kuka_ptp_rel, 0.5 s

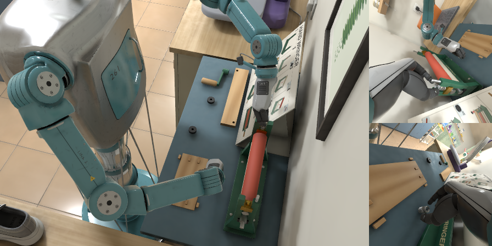R joints 38 27 -59 75 78 -53 -80, 445 -92 35, 25 5 -97, -19 98 0, 18, tips 15 24 125, 15 70 125, 6 44 74. L joints 74 28 -81 79 90 -50 -50, 540 55 229, 29 0 -96, -2 100 0, 9, tips 15 -30 124, 16 -63 125, 6 -44 66. Torso joints 504. Base. Camera 506 -688 1145, -17 57 -80, 96 29 0

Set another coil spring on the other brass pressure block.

R: PTP_REL {A1 -0.05, A2 -0.45, A3 0.01, A4 -0.96, A5 0.17, A6 0.20, A7 -0.71}
R: GRIP(18.4)
L: PTP_REL {A1 2.63, A2 0.55, A3 1.49, A4 1.65, A5 0.72, A6 -3.08, A7 1.92}
L: GRIP(39.9)
L: SET_thumb({thumb_x -0.2, thumb_y 20.9, thumb_z 0.1})
L: SET_index({index_x -0.2, index_y -21.1, index_z 0.0})
L: SET_middle({middle_x 0.1, middle_y 1.3, middle_z 6.8})
